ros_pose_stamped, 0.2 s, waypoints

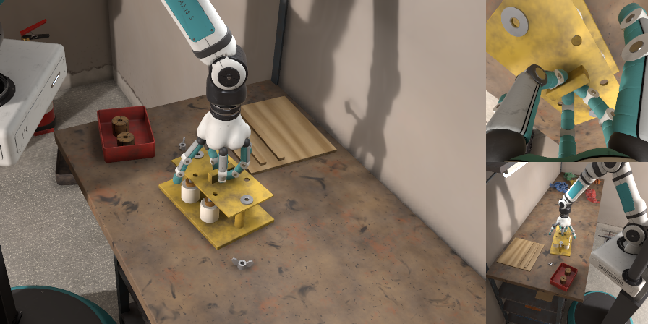R 519 69 105, 0 0 -100, 65 -76 0, 12, tips 0 -12 146, 89 -29 145, 8 13 145, -8 13 146, -89 -29 145. Base. Camera 583 -946 948, -2 78 -62, 100 7 7
pose: {position: {x: 0.5186, y: 0.0692, z: 0.1051}, orientation: {x: -0.937, y: -0.349, z: 0.000, w: 0.001}}
gripper: {position: 0.0123}
thumb: {thumb_x: 0.0000, thumb_y: -0.0123, thumb_z: 0.1458}
index: {index_x: 0.0894, index_y: -0.0295, index_z: 0.1446}
middle: {middle_x: 0.0081, middle_y: 0.0129, middle_z: 0.1451}
ring: {ring_x: -0.0075, ring_y: 0.0129, ring_z: 0.1457}
little: {little_x: -0.0891, little_y: -0.0290, little_z: 0.1449}
base: {forward: 0.0000, left: 0.0000, turn_left: 0.000}

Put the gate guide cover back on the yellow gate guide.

pose: {position: {x: 0.5178, y: 0.0684, z: 0.0928}, orientation: {x: -0.937, y: -0.349, z: 0.000, w: 0.000}}
gripper: {position: 0.0155}
thumb: {thumb_x: 0.0000, thumb_y: 0.0196, thumb_z: 0.1203}
index: {index_x: 0.0890, index_y: -0.0294, index_z: 0.1448}
middle: {middle_x: 0.0030, middle_y: -0.0131, middle_z: 0.1281}
ring: {ring_x: -0.0015, ring_y: -0.0151, ring_z: 0.1267}
little: {little_x: -0.0888, little_y: -0.0288, little_z: 0.1451}
base: {forward: 0.0000, left: 0.0002, turn_left: 0.000}
